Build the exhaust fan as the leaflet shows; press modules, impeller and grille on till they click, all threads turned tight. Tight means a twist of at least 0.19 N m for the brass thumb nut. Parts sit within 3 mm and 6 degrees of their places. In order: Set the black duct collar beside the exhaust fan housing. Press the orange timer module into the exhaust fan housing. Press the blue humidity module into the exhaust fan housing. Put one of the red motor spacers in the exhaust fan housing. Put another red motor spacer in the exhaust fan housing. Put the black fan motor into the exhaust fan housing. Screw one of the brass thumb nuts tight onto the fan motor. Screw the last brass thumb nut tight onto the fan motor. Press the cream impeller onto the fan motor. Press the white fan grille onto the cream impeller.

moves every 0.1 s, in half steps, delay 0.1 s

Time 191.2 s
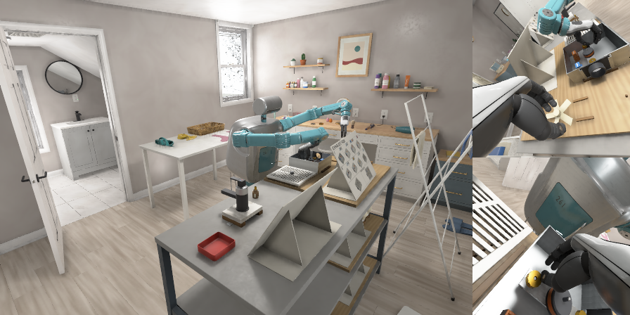C519 R608650661500600500425500566015t513539621i521569626m505569625e564602624 L686619706500600500528500596035t515478624i521429625m504428625e650591778

R485504460t496480504e481498471
R470504470t503481504e473498462
R464504490t508489503
R465502513t512498502
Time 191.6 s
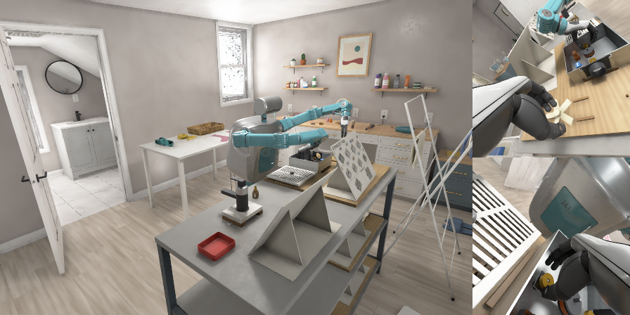C519 R603651656501600500425501566041t505513624i521569626m505569625e559602617 L686619705500600500528500596035t515478624i521429625m504428625e650591778

R483500532t512505501
R500500538t510513500
R518502535t503517499
R530502527t497521498
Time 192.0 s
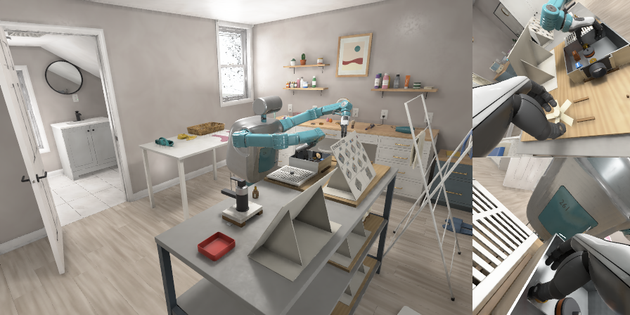C519 R602651660500600499425501567046t528508625i521569626m505569625e560602618 L686619705500600500528500596035t515478624i521429625m504428625e650591777

R535502511t491522498
R533502497t486521498
R520500487t481520498e505498512
R501500477t482520497e496494493
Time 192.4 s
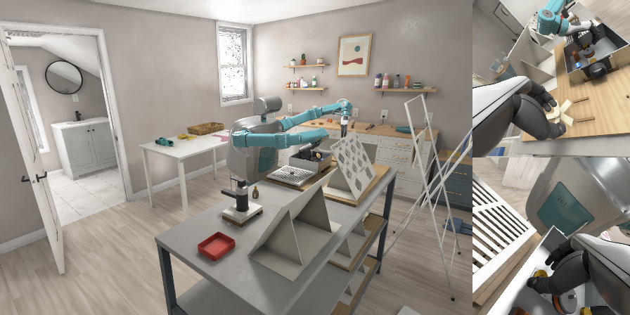C519 R608651658500600499425500567034t525520625i521569626m505569625e563602623 L686619705500600500528500596035t515478624i521429625m504428625e650591778

R483500478t485518496
R469500487t490516496
R463500507t495515496
R465500524
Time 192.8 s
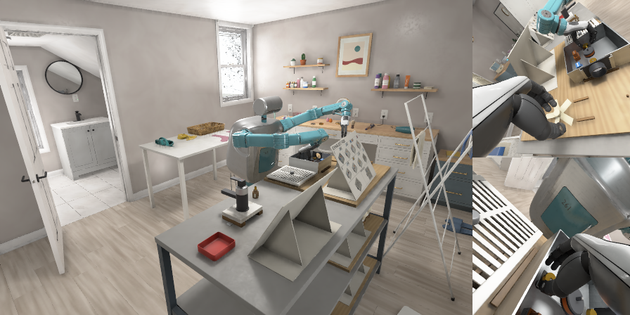C519 R603651655500600499425501566030t513524624i521569626m505569625e559602617 L686619705500600500528500596035t515478624i521429625m504428625e650591778

R484500539t497515496
R504498543t495508497
R520500531t502494502
R530500515t504488504
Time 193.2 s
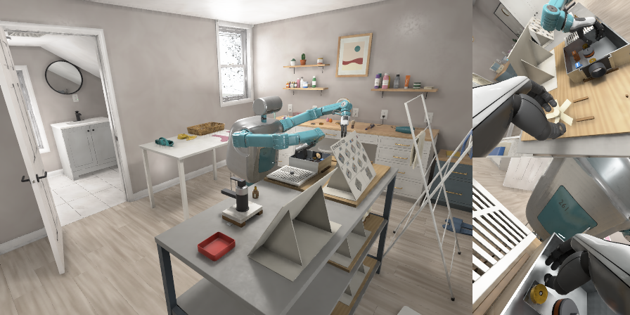C519 R603651662500600500425500566016t510538621i521569626m505569625e561602619 L686619705500600500528500596035t515478624i521429625m504428625e650591778

R533500497t505487504e520496531
R529500481
R516502467t503492501
R499502460t504492501
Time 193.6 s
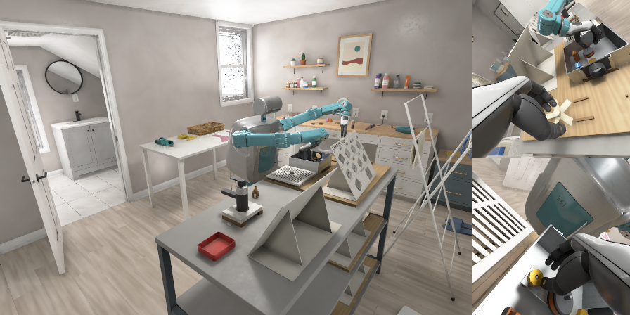C519 R608651660500600500424500565026t511528624i521569626m505569625e564602624 L686619706500600500528500596035t515478624i521429625m504428625e650591778

R480502464t506493501
R467500479t508498501
R465500500
R470500517t503503500
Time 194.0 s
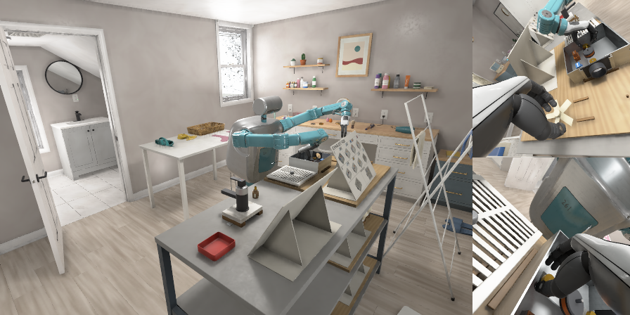C519 R603651656500600500425501566035t518519625i521569626m505569625e559602617 L686619705500600500528500596035t515478624i521429625m504428625e650591778

R485500530t500504499e499494499
R501500534t498505499e511494515
R520500531t495505499e520498528
R534500523t492504499e525502536
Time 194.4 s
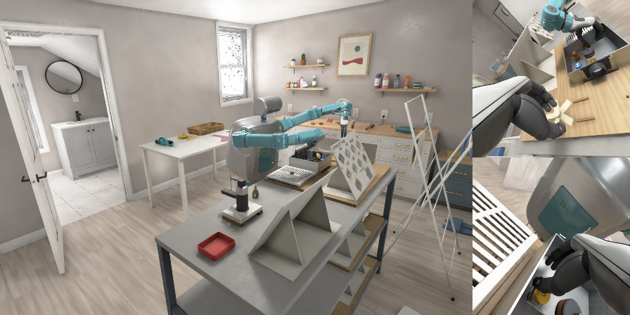C519 R602651661500600499425500566026t525528624i521569626m505569625e560602619 L685619705500600500528500596035t515478624i521429625m504428625e650591777

R539502505t490498500
R536504483t488491502
R521504464t491487502
R502504458t496485503
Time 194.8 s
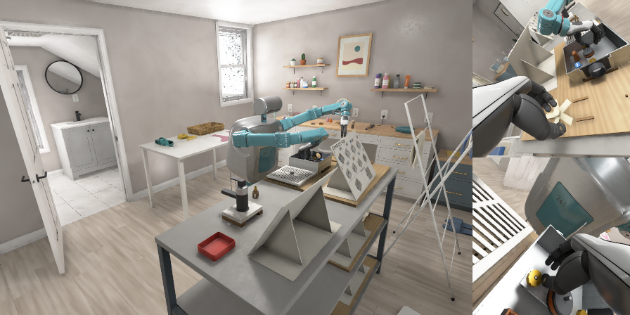C519 R608651660500600500425500566023t510531623i521569626m505569625e564602623 L686619706500600500528500596035t515478624i521429625m504428625e650591778

R480502464t500488502
R468500477t504493502
R466500499t507498501
R470500517t508503500e485494481
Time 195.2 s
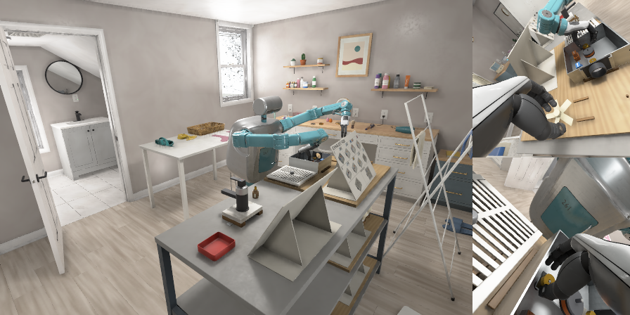C519 R603651656501600500425501566040t510514625i521569626m505569625e559603617 L686619705500600500528500596035t515478624i521429625m504428625e650591778

R483502532t506507500e499494499
R497500538t503512499e508498512
R503500530t498514499e509500513
Rt494513498
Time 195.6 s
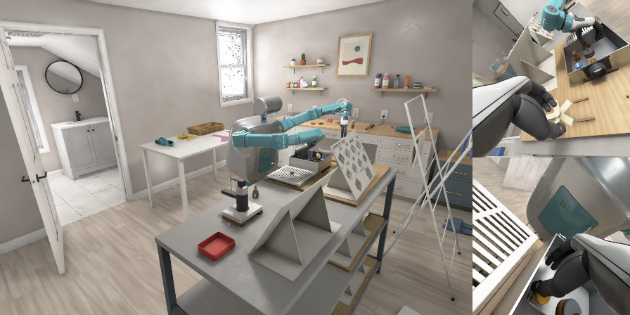C519 R601651661500600499425501567036t525518625i521569626m505569625e559602617 L686619705500600500528500596035t515478624i521429625m504428625e650591778

Rt490511498
Rt490505499
Rt492501499
Rt494499500
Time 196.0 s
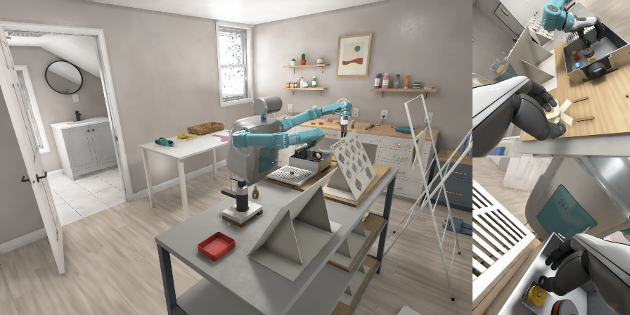C519 R601651662500600500425500566024t515530623i521569626m505569625e560602618 L686619705500600500528500596035t515478624i521429625m504428625e650591778

R504500502t496498500
R517500506t498496501
R531500507t500495501
R534502496t500493502
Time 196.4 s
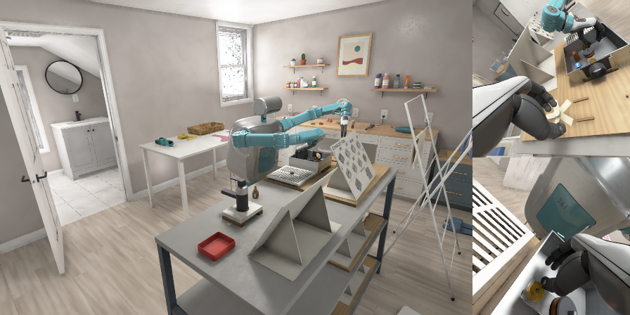C519 R604651663500600500425500566023t512531623i521569626m505569625e562602621 L686619705500600500528500596035t515478624i521429625m504428625e650591778

R531502480t501492502
R516502467t502491502
R499502463t504492501
R480500467
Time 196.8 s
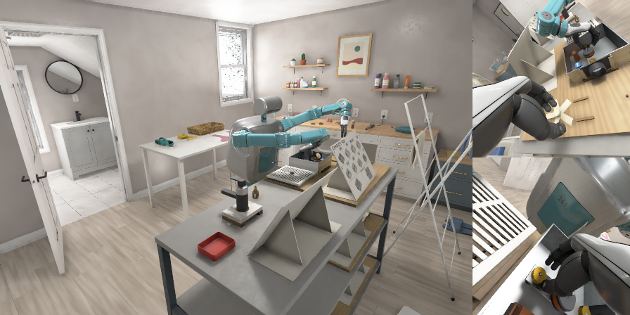C519 R608651658500600500425500566032t511522625i521569626m505569625e563603622 L686619705500600500528500596035t515478624i521429625m504428625e650591778

R467500482t506498500e475492464
R463500501
R470500517t503503500
R486500532t501504500
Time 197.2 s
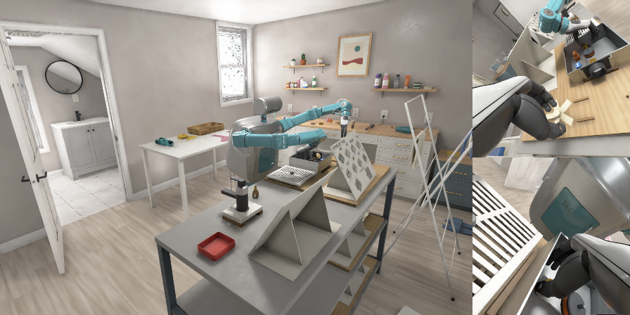C519 R601651657500600499425501566036t518518625i521569626m505569625e559602616 L686619705500600500528500596035t515478624i521429625m504428625e650591778

R501500537t499506500
R520500533t495507499
R534500526t493506499
R541500509t486504500
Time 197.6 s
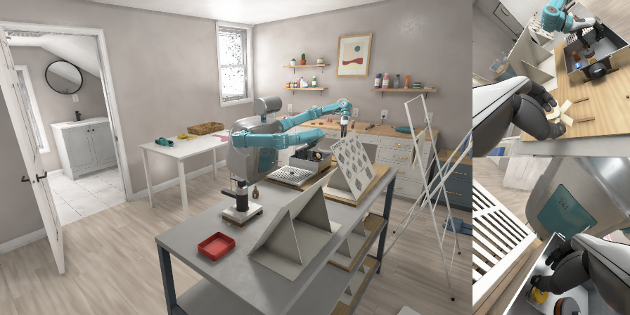C519 R603651661499600499426500567026t532528623i521569626m505569625e561602620 L685619705500600500528500596035t515478624i521429625m504428625e650591777

R540502493t479499501
R528502480t475492502e508496514
R518504472t472484503
R517504477t472477504
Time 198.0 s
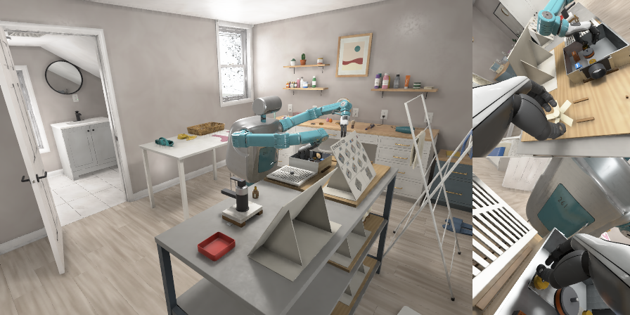C519 R606651657499600500425500566009t527545619i521569626m505569625e562602622 L685619705500600500528500596035t515478624i521429625m504428625e650591778

R523502484t475470505
Rt473465504
R521502499t471460504
Rt469457502
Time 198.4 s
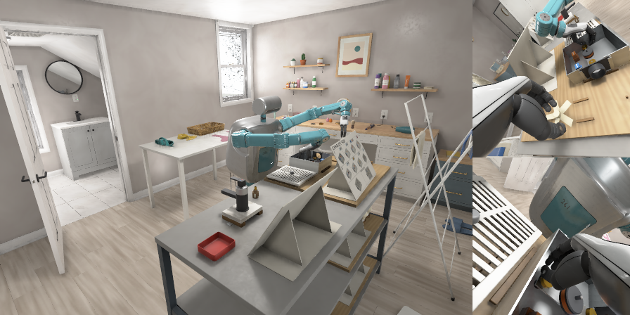C519 R606650654499600499425500566013t523541620i521569626m505569625e562602621 L685619705500600500528500596035t515478624i521429625m504428625e650591778

Rt468458500
Rt494490499
Rt515513503
Rt520520503
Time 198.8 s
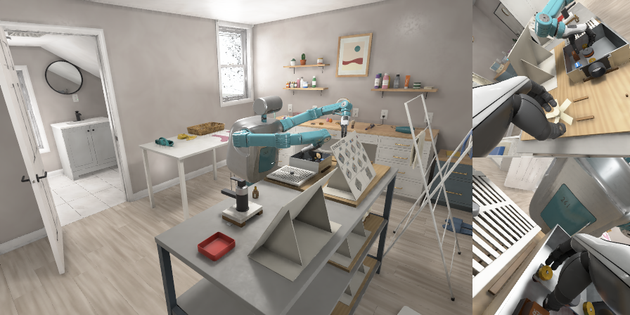C519 R609651656500600500425500566047t499507623i521569626m505569625e564603623 L686619705500600500528500596035t515478624i521429625m504428625e650591778

Rt515517501
hold
Rt503502500i500497500m500499501
R500498497t501504500i500494500m500496500
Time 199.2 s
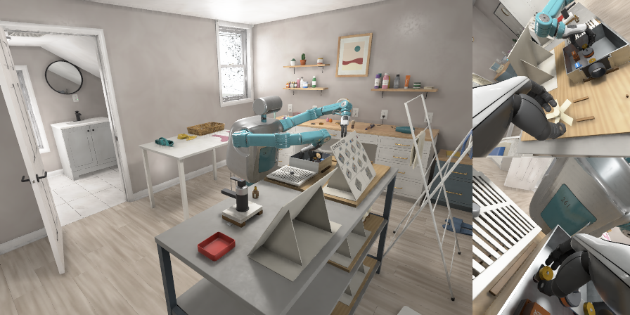C519 R609651655500600500425500566030t514524624i521569626m505569625e563603623 L686619705500600500528500596035t515478624i521429625m504428625e650591778

R502498496t501504500i500494500
Rt500505500i500494500m500495500
Rt500505500i500494500m500495500
Ri500499499
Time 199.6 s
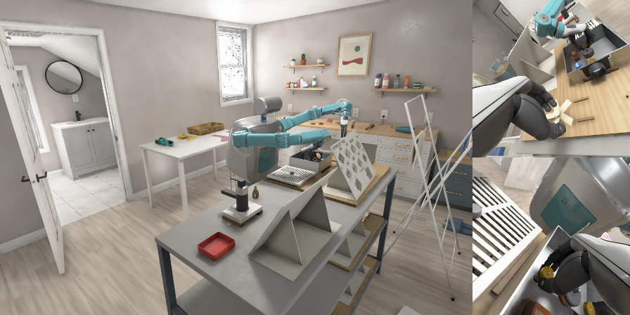C519 R609651655500600500425500566021t515527625i521563626m505564625e563602623 L686619705500600500528500596035t515478624i521429625m504428625e650591778

Rt500499500m500495500
Rt500504499i499495499m500499500
Rt501515496i499486497m500496498
R501500499500510500500t502524492i499482494m500494496
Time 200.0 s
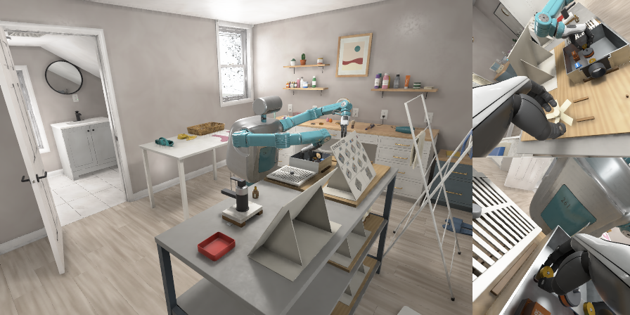C519 R609651655500600500425500566019t515528625i521562626m504562626e563602623 L686619705500600500528500596035t515478624i521429625m504428625e650591778

R501500499500522500500i499482494m500493497
R500500500500540500500t503524492i499481493m500493497
R500500500500558500500t505527490i498480492m500492497e465496453
R500500500501568499500t505530489i498478491m500491497
